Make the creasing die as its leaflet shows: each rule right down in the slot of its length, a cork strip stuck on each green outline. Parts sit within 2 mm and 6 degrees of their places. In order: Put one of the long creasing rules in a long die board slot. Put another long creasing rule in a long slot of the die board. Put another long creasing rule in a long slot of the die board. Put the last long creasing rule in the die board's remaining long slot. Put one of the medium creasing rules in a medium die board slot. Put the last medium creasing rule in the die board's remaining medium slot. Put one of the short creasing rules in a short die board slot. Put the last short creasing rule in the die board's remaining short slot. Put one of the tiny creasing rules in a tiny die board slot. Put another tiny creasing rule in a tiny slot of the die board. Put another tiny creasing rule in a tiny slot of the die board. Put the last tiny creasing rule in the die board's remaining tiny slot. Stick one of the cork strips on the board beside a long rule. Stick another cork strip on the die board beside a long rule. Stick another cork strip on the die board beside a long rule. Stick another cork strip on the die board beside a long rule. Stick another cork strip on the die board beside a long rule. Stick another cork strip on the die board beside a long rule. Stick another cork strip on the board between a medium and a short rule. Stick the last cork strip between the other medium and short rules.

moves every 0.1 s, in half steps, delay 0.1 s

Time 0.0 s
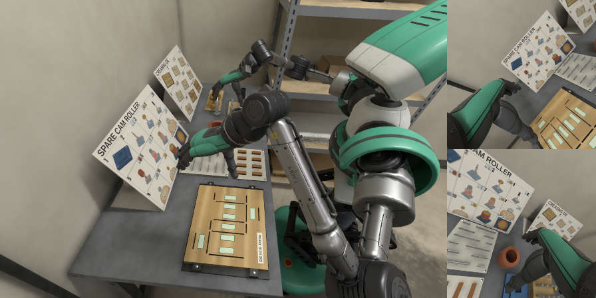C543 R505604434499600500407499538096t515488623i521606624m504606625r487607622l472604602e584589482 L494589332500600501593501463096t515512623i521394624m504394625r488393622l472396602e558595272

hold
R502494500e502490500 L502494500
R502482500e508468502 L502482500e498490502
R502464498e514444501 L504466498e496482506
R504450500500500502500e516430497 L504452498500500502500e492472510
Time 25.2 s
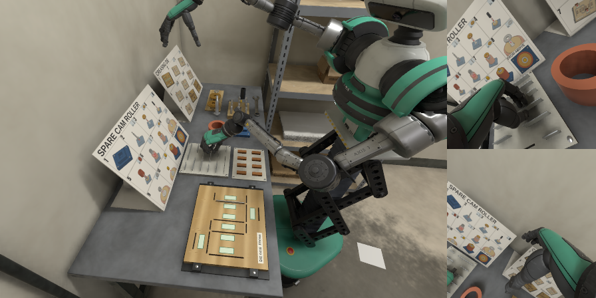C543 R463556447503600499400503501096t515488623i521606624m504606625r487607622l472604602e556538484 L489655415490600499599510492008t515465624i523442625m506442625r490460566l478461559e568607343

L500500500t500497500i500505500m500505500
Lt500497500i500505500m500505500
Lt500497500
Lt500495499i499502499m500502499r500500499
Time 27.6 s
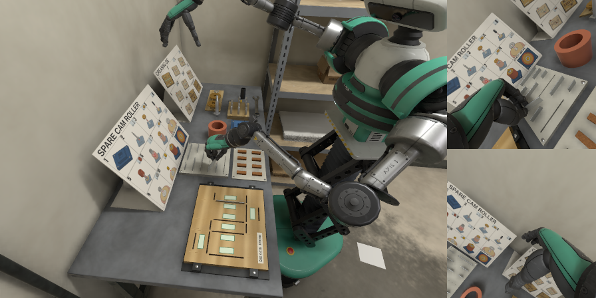C543 R463556447503600499400503501096t515488623i521606624m504606625r487607622l472604602e556538484 L494643392489599502588511454000t515461624i523448625m505449625r490457556l478458551e575599313

L515500435500540500500
L515500435501540498500
L514500437501538498500
L514500437500538500500
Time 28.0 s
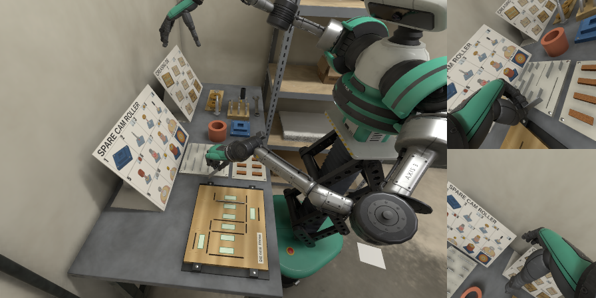C543 R463556447503600499400503501096t515488623i521606624m504606625r487607622l472604602e556538484 L497643381489599504574511434000t515461624i523448625m505449625r489457556l478458551e580592301

L514500437500538500500
L512498436500540500500
L512500436498540499500
L514500437498540499500
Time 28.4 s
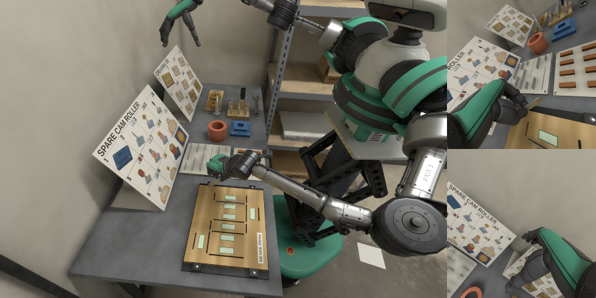C543 R463556447503600499400503501096t515488623i521606624m504606625r487607622l472604602e556538484 L500643368490599506554511417000t515461624i523448625m505449625r489457556l478458551e584588295

L514500437500540500500
L514500437500540500500
L514500437500540500500
L514498437498540499500
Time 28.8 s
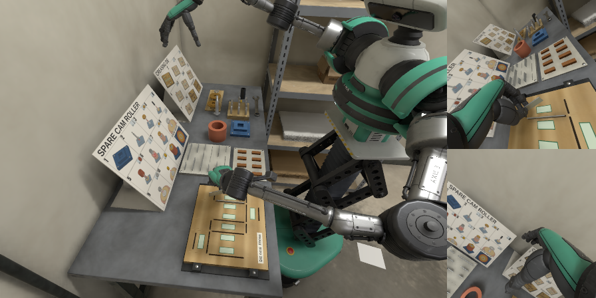C543 R463556447503600499400503501096t515488623i521606624m504606625r487607622l472604602e556538484 L503643354492599509526511404000t515461624i523448625m505449625r489457556l478458551e586587293

L515500435498540499500
L515504435497534501500
L516514437498526499500e494492500
L512524453498518499500
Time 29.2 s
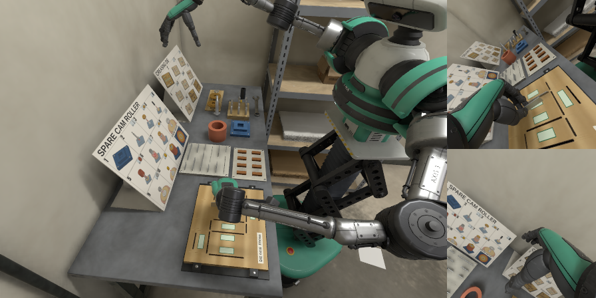C543 R463556447503600499400503501096t515488623i521606624m504606625r487607622l472604602e556538484 L506643341493599510500510401000t515461624i523448625m505449625r489457556l478458551e586586293

L506528472
L504528491
L501522498
L500512500
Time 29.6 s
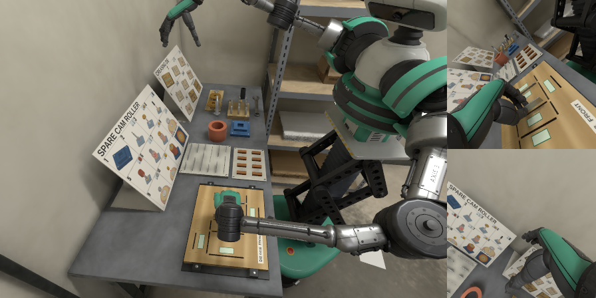C543 R463556447503600499400503501096t515488623i521606624m504606625r487607622l472604602e556538484 L508648334494599510492510401000t515461624i523448625m505449625r489457556l478458551e585586294

hold
Lt501485494i498509496m500507497
L500500500
hold
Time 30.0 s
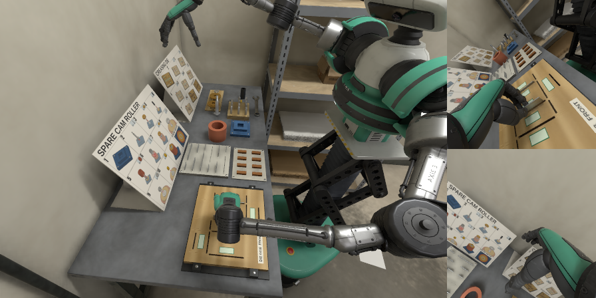C543 R463556447503600499400503501096t515488623i521606624m504606625r487607622l472604602e556538484 L508650334494599510492510401000t515461624i523448625m505448625r489457556l478458551e585587294

hold
hold
hold
L502502501501500503500
L504504501502500505500
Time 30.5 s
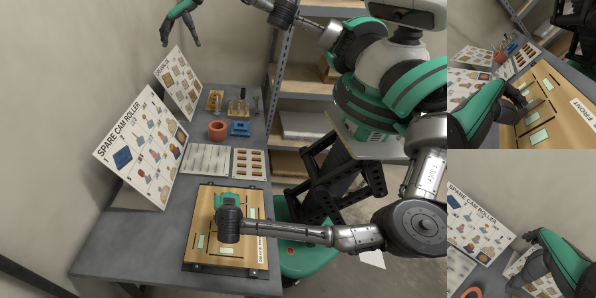C543 R463556447503600499400503501096t515488623i521606624m504606625r487607622l472604602e556538484 L507650334494599510492509401000t515461624i523449625m505448625r489457556l478458551e585587294

L504506501
L504504501
L501504503
L499504502
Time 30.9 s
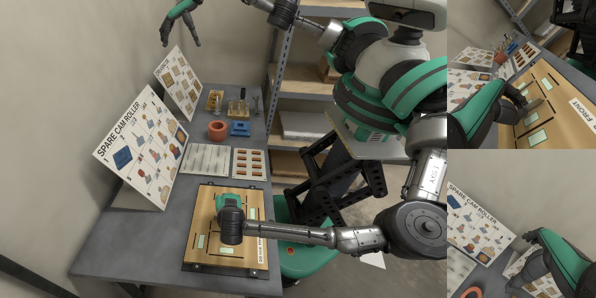C543 R463556447503600499400503501096t515488623i521606624m504606625r487607622l472604602e556538484 L508651335492599511492510401000t515461624i523449625m505448625r489457556l478458551e586587294

L500506500
L503506499
L502506501499500497500
L500502500500500496500
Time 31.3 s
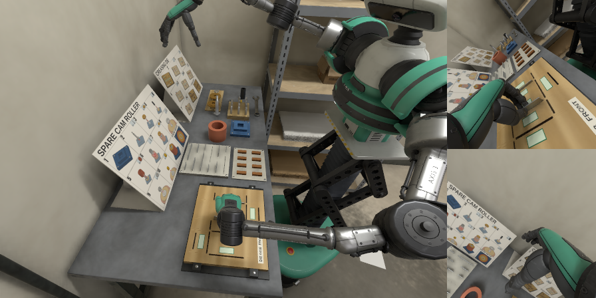C543 R463556447503600499400503501096t515488623i521606624m504606625r487607622l472604602e556538484 L508652335492599511492510401000t515461624i523449625m505448625r489457556l478458551e586588294

hold
L500500500
hold
hold
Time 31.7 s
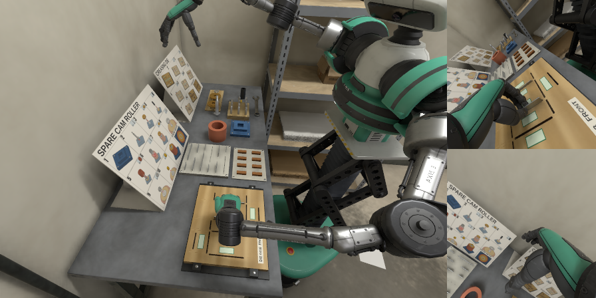C543 R463556447503600499400503501096t515488623i521606624m504606625r487607622l472604602e556538484 L508653335494599511492510401000t515461624i523449625m505448625r489457556l478458551e585588295

hold
L500500500501500498500
L497504501500500496500
hold
L500502500
hold
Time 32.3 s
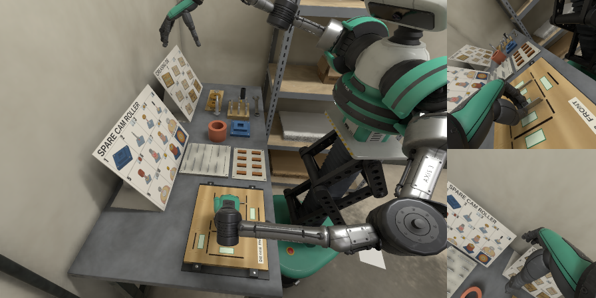C543 R463556447503600499400503501096t515488623i521606624m504606625r487607622l472604602e556538484 L508653335496599511492510401000t515461624i523449625m505448625r489457556l478458551e584589296

hold
hold
L500500500t500492498i499504499m500504498
Lt500501500i500501500m500501500
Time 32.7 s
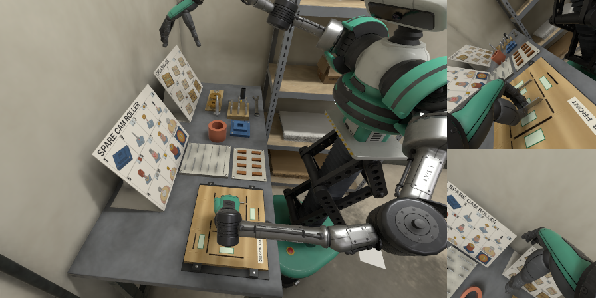C543 R463556447503600499400503501096t515488623i521606624m504606625r487607622l472604602e556538484 L508653335496599511492510401000t515461624i523449625m505448625r489457556l478458551e584589296

Li500499500m500499500
Lt500501500i500498500m500498500
Lt500501500i500497500m500497500
L500496500t500502500i500497500m500497500
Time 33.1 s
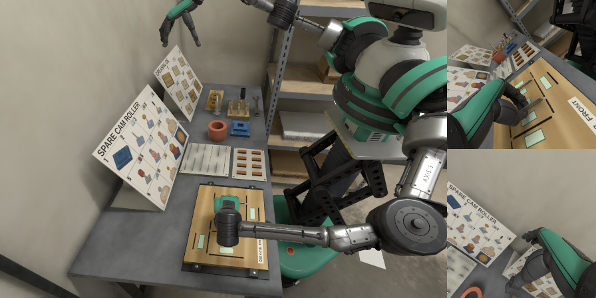C543 R463556447503600499400503501096t515488623i521606624m504606625r487607622l472604602e556538484 L508654335496599511492510401001t515463624i523447625m505447626r489457556l478458551e584589296

L499488502t500504500i500494500m500494500r500500503l501502502
L499478504t500502500r500501503l501502503
L494466515498496499500r500502507l501502506
L489458528498490499500t501501500m501499500r500501504
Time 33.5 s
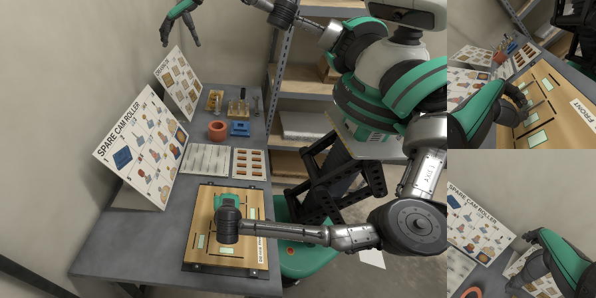C543 R463556447503600499400503501096t515488623i521606624m504606625r487607622l472604602e556538484 L508652335496599511492510401010t514466624i523442625m506441626r490458558l479460553e584588295

L483464545500478500500l500501503
L479478554502468501500r500500502l500500502
L478492556502464501500
L479496554500462500500r500500502l501500502
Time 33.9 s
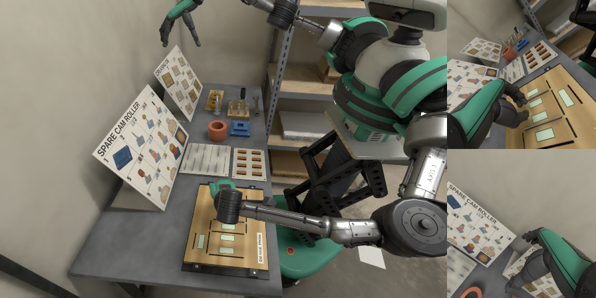C543 R463556447503600499400503501096t515488623i521606624m504606625r487607622l472604602e556538484 L504645344495599509509510401012t515467624i523440625m506440626r490459563l478461558e584587294

L480500552500462500500r500500502e501496498
L480500552500460500500
L480500552501460503500r500501501
L481498555501462503500
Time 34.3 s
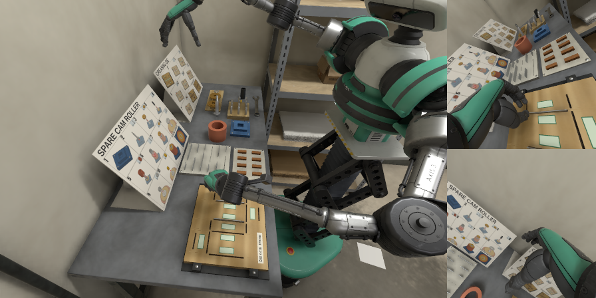C543 R463556447503600499400503501096t515488623i521606624m504606625r487607622l472604602e556538484 L499645355493600507535509407012t515467624i523440625m507440626r490459565l479461560e584587294

L482500553500462500500
L479498554500462500500
L479500554502462501500
L479498554502462501500
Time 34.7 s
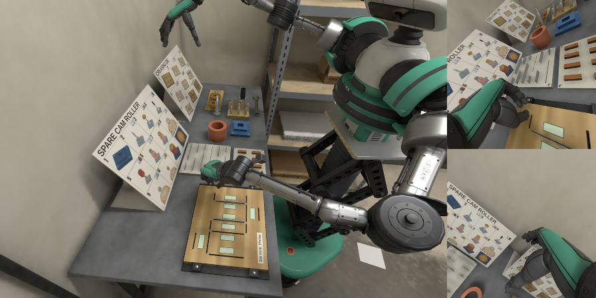C543 R463556447503600499400503501096t515488623i521606624m504606625r487607622l472604602e556538484 L495645365492599506558509419012t515467624i523440625m507440626r490460566l479461560e582588296

L480500552500462500500
L480500552500462500500
L480500552500460500500
L479498554500460500500
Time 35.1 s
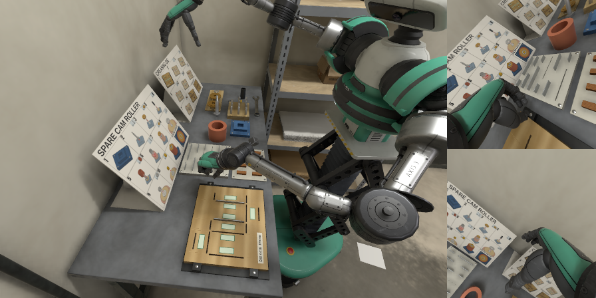C543 R463556447503600500400503501096t515488623i521606624m504606625r487607622l472604602e556538484 L491645376491599504577510437012t515467624i523440625m507440626r490460566l479461560e578590302

L479498554500460500500e473522547
L480500552499462502500
L480500552499462502500
L480500552500460500500
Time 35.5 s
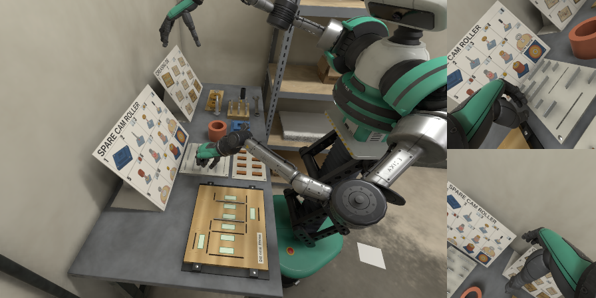C543 R463556447503600500400503501096t515488623i521606624m504606625r487607622l472604602e556538484 L487645386490599502591510460012t515467624i523440625m507440626r490460566l479461560e572595311

L477500553500460500500
L476504555500462500500
L480516552500470500500
L483530545500480500500
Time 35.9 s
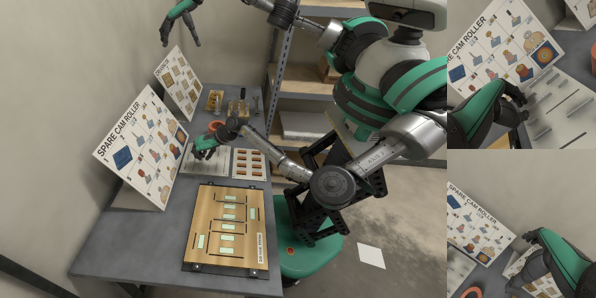C543 R463556447503600500400503501096t515488623i521606624m504606625r487607622l472604602e556538484 L482645397490600500599510486012t515467624i523440625m507440626r490460566l479461560e567600326

L489536528497490501500
L495534513499496502500
L499526502
L501520498
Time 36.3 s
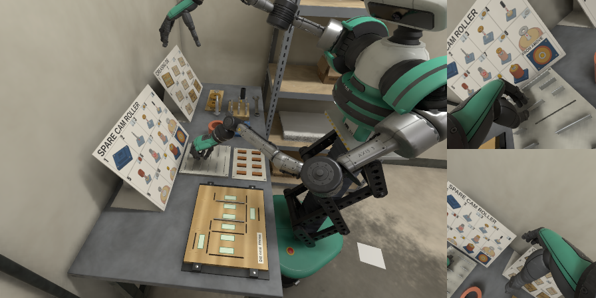C543 R463556447503600499400503501096t515488623i521606624m504606625r487607622l472604602e556538484 L480652402490600499599510493012t515467624i523440625m507440626r490460566l479461560e565602335

L503510499500500500500
hold
L500498500
hold
hold
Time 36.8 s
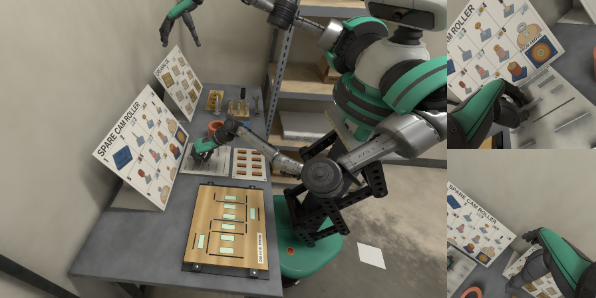C543 R463556447503600499400503501096t515488623i521606624m504606625r487607622l472604602e556538484 L480654402490600499599510493012t515467624i523440625m507440626r490460566l479461560e566603336

hold
L500502500t500498500i500503500m500503500
L498504499t500496500i500505500m500506500e496494500
Lt500496500i500505500
Lt500496500i500506500m500506500
Lt500496500i500505500
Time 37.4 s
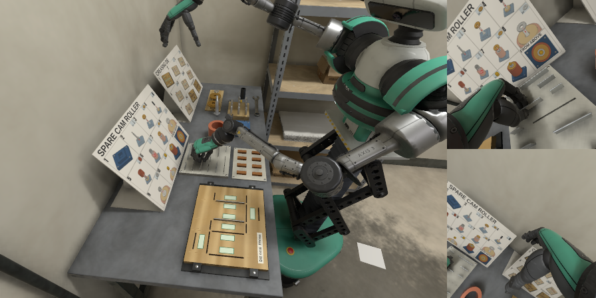C543 R463556447503600499400503501096t515488623i521606624m504606625r487607622l472604602e556538484 L480655402490600499599510493004t515464624i523445626m507445626r490460566l479461560e565602336

Lt500496500
Lt500495498i499503498m499503498
Lt501489495i499505497m499506496r500500497l500500498
Lt502483493i498508496m499508495l501500497
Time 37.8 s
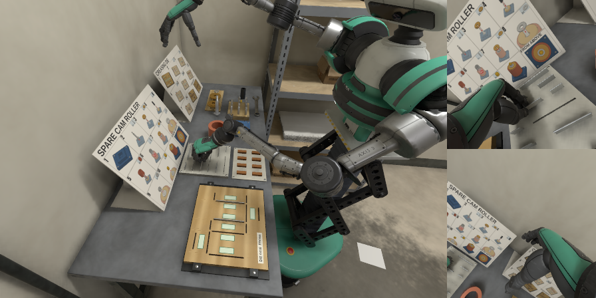C543 R463556447503600499400503501096t515488623i521606624m504606625r487607622l472604602e556538484 L480655402490600499599510493000t515462625i524448626m506448626r490460566l479461560e565602336

Lt502484494r500500497
Lr500500497l501499497
hold
L500496500r500500497l500500498
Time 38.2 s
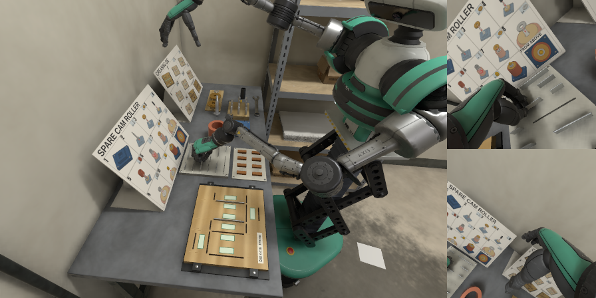C543 R463556447503600499400503501096t515488623i521606624m504606625r487607622l472604602e556538484 L480655402490600499599510493000t515461624i523448625m506449625r490460562l479461556e565602336

L500492500r500499497l500500498
L500488500
L500484500r500499498l500499498
L501480498
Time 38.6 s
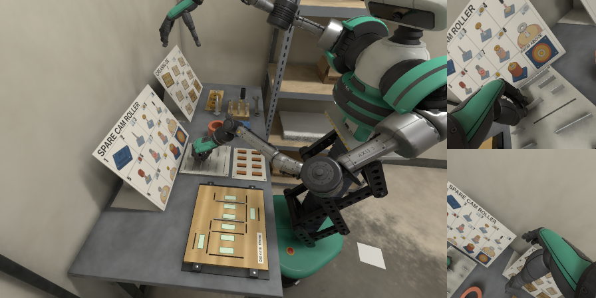C543 R463556447503600499400503501096t515488623i521606624m504606625r487607622l472604602e556538484 L480654402490600499599510493000t515461624i523448625m506449625r490459559l479460553e565602336

L505468491
L512454481500502500500t501485494r500499499l500499499
L518452464500510500500
L527464446500522500500
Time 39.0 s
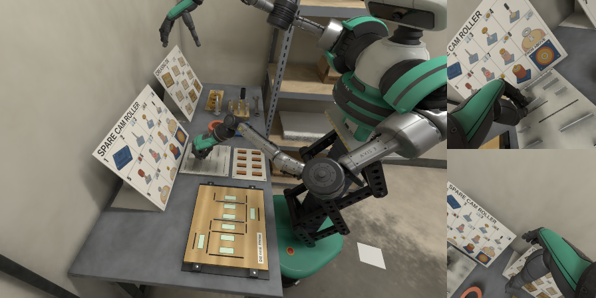C543 R463556447503600499400503501096t515488623i521606624m504606625r487607622l472604602e556538484 L481648400490599499599510492000t515461624i523448625m506449625r490459557l478459552e565601332

L533480438500532500500r500499499l500499499
L531492437500538500500
L528498440498540499500
L527500442498540499500
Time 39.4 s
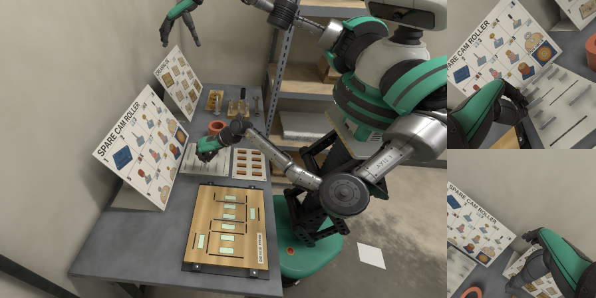C543 R463556447503600499400503501096t515488623i521606624m504606625r487607622l472604602e556538484 L486643390489599500597511477000t515461624i523448625m506449625r490458556l478458551e571598317

L525500441500540500500
L523500440500540500500
L524502438500540500500
L522502438501538498500
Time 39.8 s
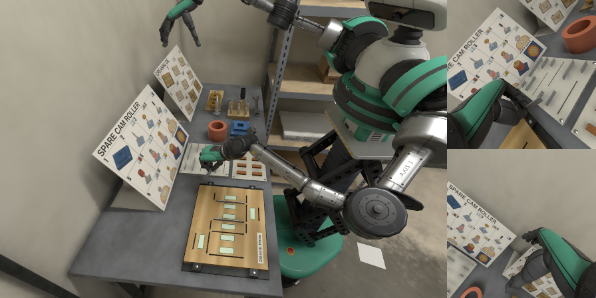C543 R463556447503600499400503501096t515488623i521606624m504606625r487607622l472604602e556538485 L491642377489599502585511448000t515461624i523448625m506449625r490457556l478458551e577592304

L520500437501538498500
L518498438500540500500
L516500437500540500500
L516500437500538500500
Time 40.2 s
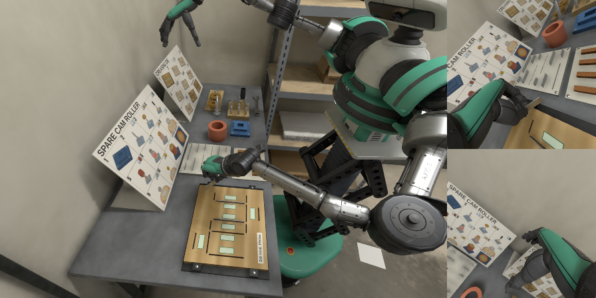C543 R463556447503600499400503501096t515488623i521606624m504606625r487607622l472604602e556538484 L496643365490599504567510427000t515461624i523448625m506449625r490457556l478458551e583586295

L516500437500538500500
L518500438500540500500
L517500440500540500500
L515500439500540500500
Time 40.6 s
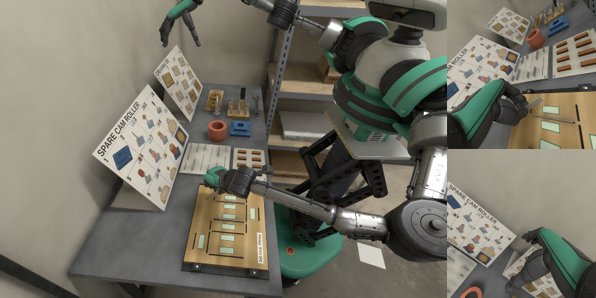C543 R463556447503600499400503501096t515488623i521606624m504606625r487607622l472604602e556538485 L499642353490599507545510411000t515461624i523448625m506449625r490457556l478458551e587584292

L516500437500540500500
L516498437499540502500e494492500
L516500437497540501500
L516498436497538501500
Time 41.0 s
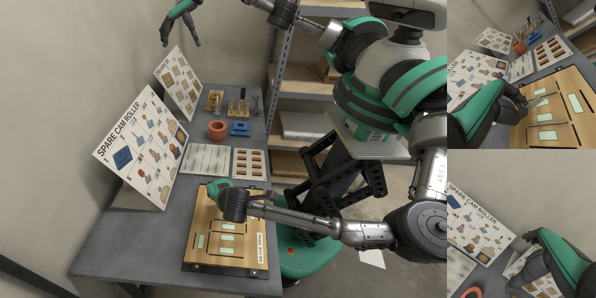C543 R463556447503600499400503501096t515488623i521606624m504606625r487607622l472604602e556538484 L502643342492599509523511403000t515461624i523448625m506449625r490457556l478458551e587584291

L518506436498534499500
L516512437498526499500
L512522453498518499500
L508526473
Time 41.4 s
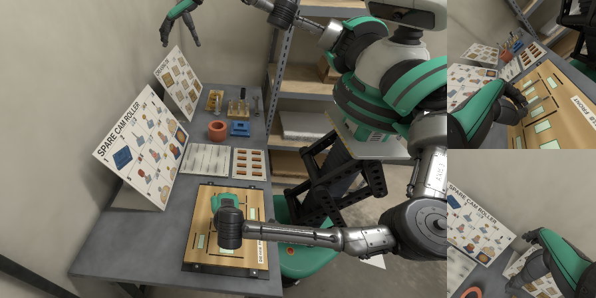C543 R463556447503600499400503501096t515488623i521606624m504606625r487607622l472604602e556538485 L505643330493599510498510401000t515461624i523448625m506449625r490457556l478458551e585583292

L504526491500504500500
L501522496
L500514500498500499500
hold
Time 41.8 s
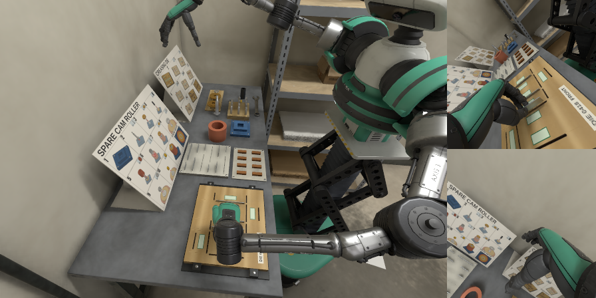C543 R463556447503600499400503501096t515488623i521606624m504606625r487607622l472604602e556538485 L507649324493599511492510401000t515461624i523448625m506449625r490457556l478458551e585585293

hold
hold
hold
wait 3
L502502501502504501500
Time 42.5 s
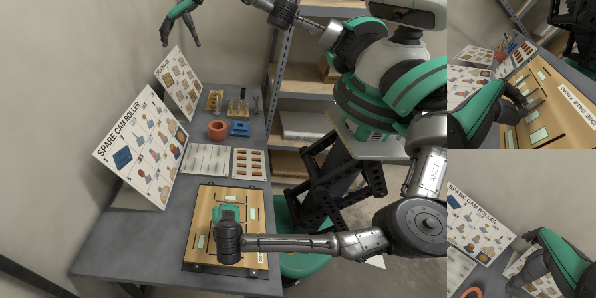C543 R463556447503600499400503501096t515488623i521606624m504606625r487607622l472604602e556538484 L507649324494599510492509401000t515461624i523448625m506449625r490457556l478458551e584585294

L504504501
L504506501502504501500
L502504501
L501504503
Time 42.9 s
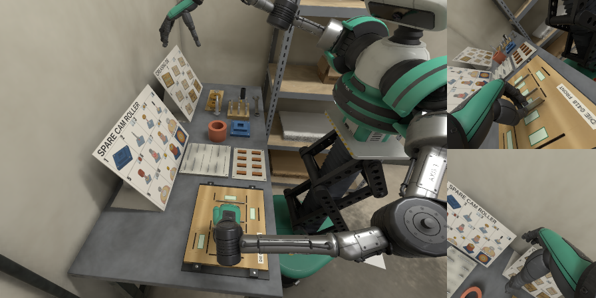C543 R463556447503600499400503501096t515488623i521606624m504606625r487607622l472604602e556538484 L507650325494599511490510401000t515461624i523448625m506449625r490457556l478458551e584586294

L501504503
L502506501
L503506499
L501506498499500497500
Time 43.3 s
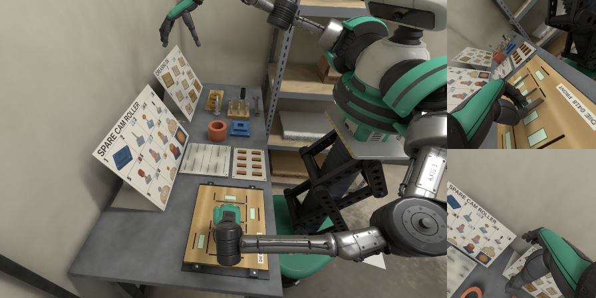C543 R463556447503600499400503501096t515488623i521606624m504606625r487607622l472604602e556538484 L507651325494599511490510401000t515461624i523448625m506449625r490457556l478458551e584586294

L500504500
hold
hold
hold
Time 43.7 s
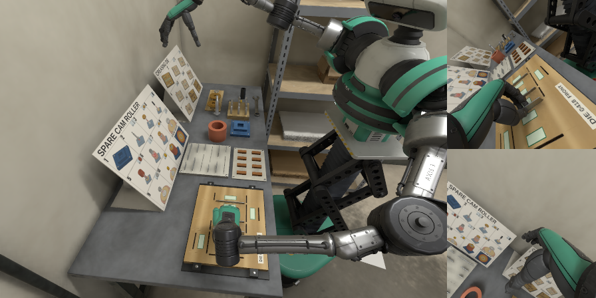C543 R463556447503600499400503501096t515488623i521606624m504606625r487607622l472604602e556538484 L507652325495599511490510401000t515461624i523448625m506449625r490457556l478458551e583586295

hold
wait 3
L500502500501500498500
L499504502500500496500
L499504502500500496500
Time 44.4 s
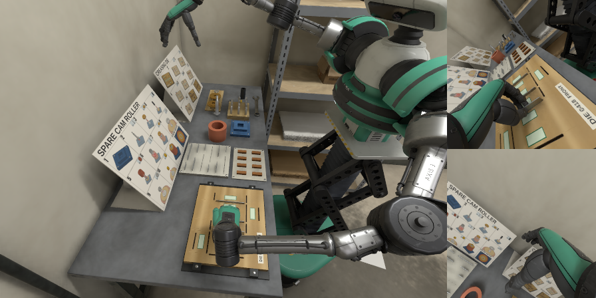C543 R463556447503600499400503501096t515488623i521606624m504606625r487607622l472604602e556538484 L507652325495599511490510401000t515461624i523448625m506449625r490457556l478458551e583587295

L500502500
hold
L500500500
hold
hold
